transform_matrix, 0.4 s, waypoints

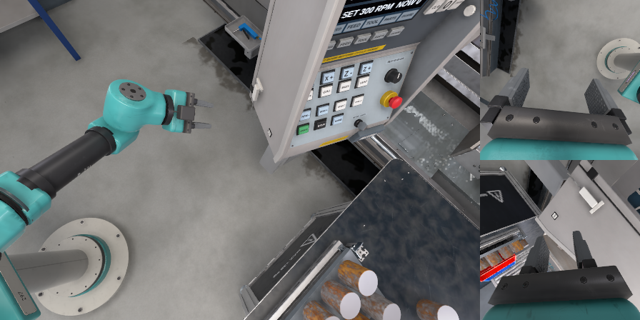R 875 -167 1098, 75 -35 -55, 64 59 50, 42. L 466 169 1227, 36 -28 -89, -93 -19 -32, 94. Camera 706 -425 1640, 28 18 -94, 75 -66 9
right matrix: -0.148 0.639 0.754 0.875 0.730 0.585 -0.353 -0.167 -0.667 0.499 -0.554 1.098; gripper: 0.042
left matrix: 0.077 -0.928 0.365 0.466 -0.941 -0.188 -0.280 0.169 0.329 -0.322 -0.888 1.227; gripper: 0.094

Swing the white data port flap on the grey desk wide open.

right matrix: -0.202 0.423 0.883 0.944 0.416 0.854 -0.314 -0.146 -0.887 0.304 -0.348 1.073
